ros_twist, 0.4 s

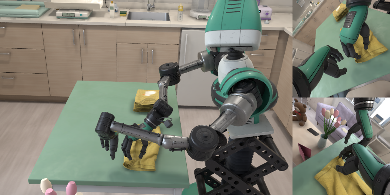R 480 279 53, 7 18 -98, 93 35 13, 30, tips 15 25 125, 21 69 125, 4 69 126, -12 70 121, -28 72 109. L 565 295 79, -1 1 -100, -3 100 1, 32, tips 15 -24 124, 21 -70 125, 4 -71 126, -12 -71 122, -27 -72 109. Base. Camera 439 1315 850, 0 -89 -46, -100 -2 3

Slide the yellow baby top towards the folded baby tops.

right_twist: {linear: {x: -0.030, y: 0.003, z: 0.040}, angular: {x: -0.13, y: 0.01, z: 0.54}}
right_gripper: {position: 0.030}
right_thumb: {thumb_x: 0.000, thumb_y: 0.000, thumb_z: 0.000}
right_index: {index_x: 0.000, index_y: 0.000, index_z: 0.000}
right_middle: {middle_x: 0.000, middle_y: 0.000, middle_z: 0.000}
right_ring: {ring_x: 0.000, ring_y: 0.000, ring_z: 0.000}
right_little: {little_x: 0.000, little_y: 0.000, little_z: 0.000}
left_twist: {linear: {x: 0.000, y: 0.000, z: 0.000}, angular: {x: 0.00, y: 0.00, z: 0.00}}
left_gripper: {position: 0.032}
left_thumb: {thumb_x: 0.000, thumb_y: 0.000, thumb_z: 0.000}
left_index: {index_x: 0.000, index_y: 0.000, index_z: 0.000}
left_middle: {middle_x: 0.000, middle_y: 0.000, middle_z: 0.000}
left_ring: {ring_x: 0.000, ring_y: 0.000, ring_z: 0.000}
left_little: {little_x: 0.000, little_y: 0.000, little_z: 0.000}
cmd_vel: {linear: {x: 0.000, y: 0.000}, angular: {z: 0.000}}
